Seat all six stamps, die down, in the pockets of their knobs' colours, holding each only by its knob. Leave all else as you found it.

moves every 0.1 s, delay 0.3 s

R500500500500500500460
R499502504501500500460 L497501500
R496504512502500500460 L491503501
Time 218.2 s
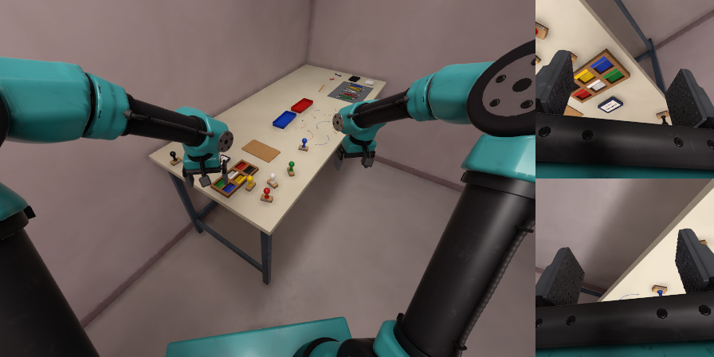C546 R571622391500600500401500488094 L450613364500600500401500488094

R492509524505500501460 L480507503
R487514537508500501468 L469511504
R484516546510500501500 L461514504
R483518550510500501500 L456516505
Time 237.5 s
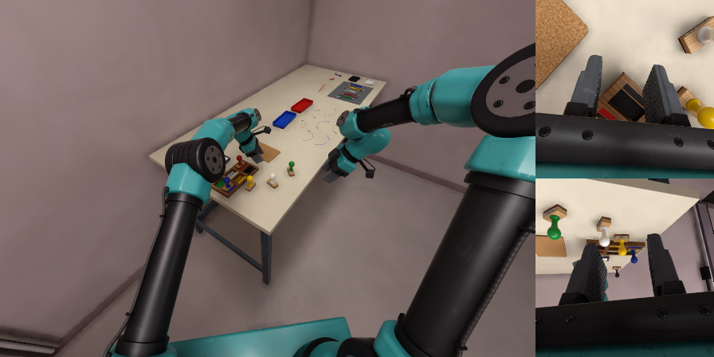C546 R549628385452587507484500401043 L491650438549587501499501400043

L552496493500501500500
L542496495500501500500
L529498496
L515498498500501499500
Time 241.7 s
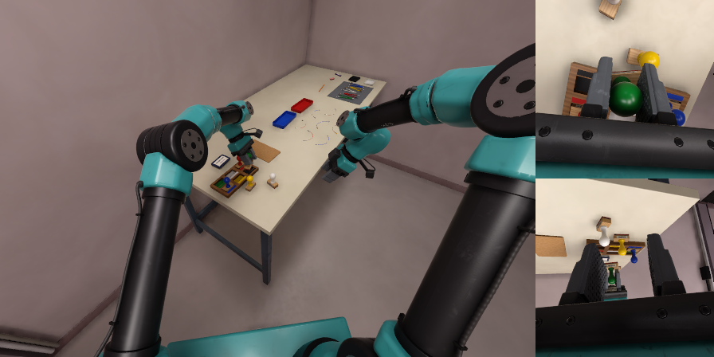C546 R549628385452587508484500401043 L476639418544587476450501413026

L458524489500512501500
L470533492500509500500
L483533495
L492526498
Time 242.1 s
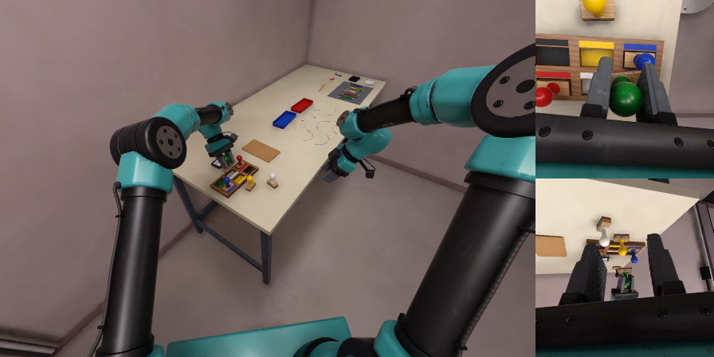C546 R549628385452587508484500401043 L454640412537587466432500427026

L498516500
L500508500
hold
hold
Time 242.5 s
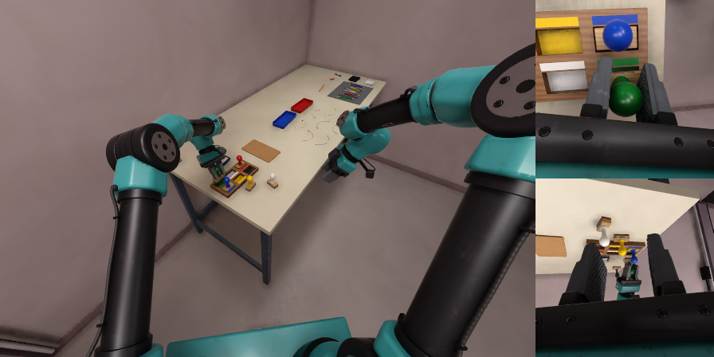C546 R549628385452587508484500401043 L445653410534587463426500433026

hold
L500501501
L501503501499500501500
L501505500
L501505500500500501500
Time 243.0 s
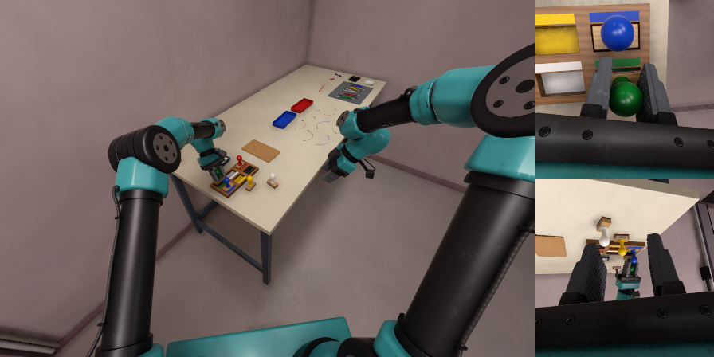C546 R549628385452587508484500401043 L445655410534587463426500433026

L500504500
L500504500
L500505500
L500505500
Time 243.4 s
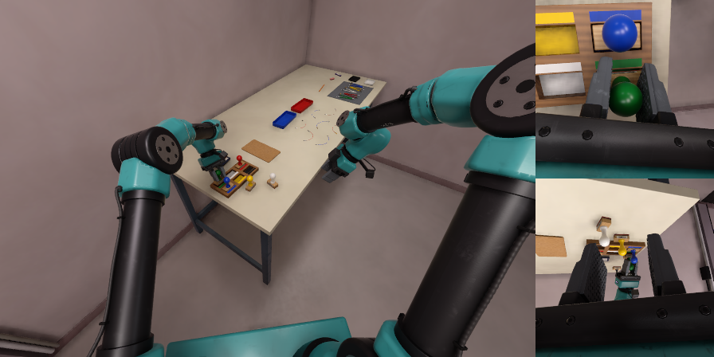C546 R549628385452587508484500401043 L445657410533587463426499433026

L500504500
L500504500
L500503500
hold
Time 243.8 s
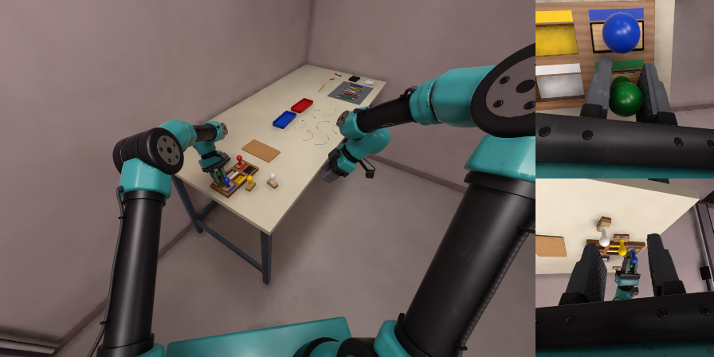C546 R549628385452587508484500401043 L445659410533587463426499433026

hold
L500500500500500500517
hold
hold
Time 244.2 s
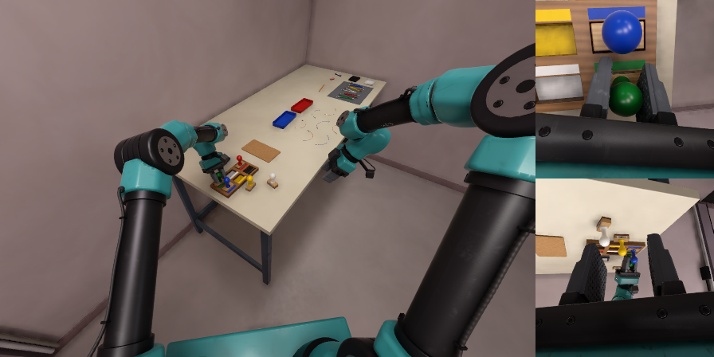C546 R549628385452587508484500401043 L445660410533587463426499433026

hold
L500499500
L500494500
L500486500
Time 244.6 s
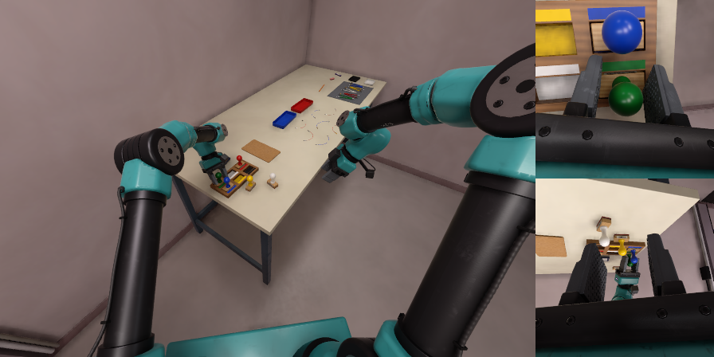C546 R549628385452587508484500401043 L445660410533587463426499433043

L501473500500501500500
L501462500500502500500
L502454500500505500500
L503455500500508500500
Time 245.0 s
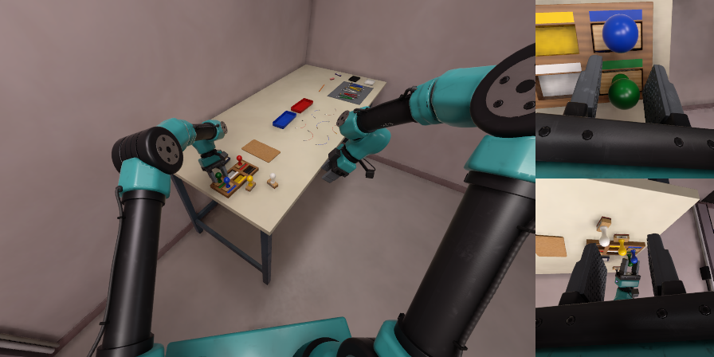C546 R549628385452587508484500401043 L445656410533587463426499433043

L509465500500508500500
L516479500500507500500
L528495499499508500500
L539506499499509499500
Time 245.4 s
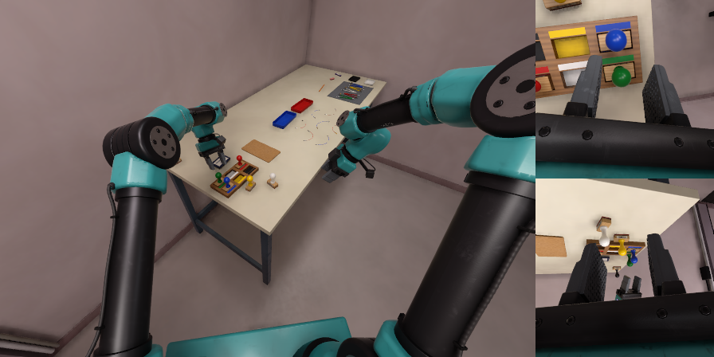C546 R549628385452587508484500401043 L446636410529587461420499439043

L544513499500509499500
L546513499500510500500
L548513499500510500500
L547513500500509500500
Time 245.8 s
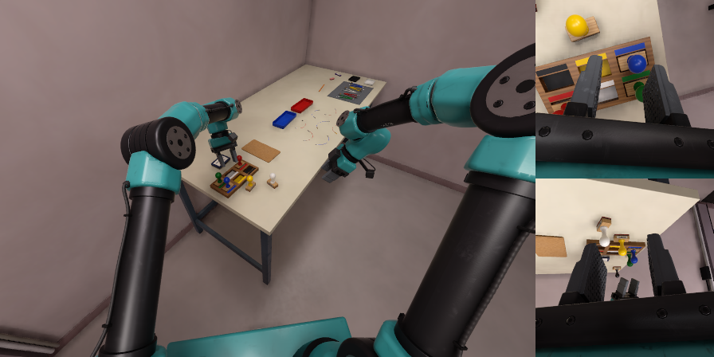C546 R549628385452587508484500401043 L460635410525587457414500450043

L547513500500510499500
L547513499500510499500
L545512499500509500500
L540511499500508500500
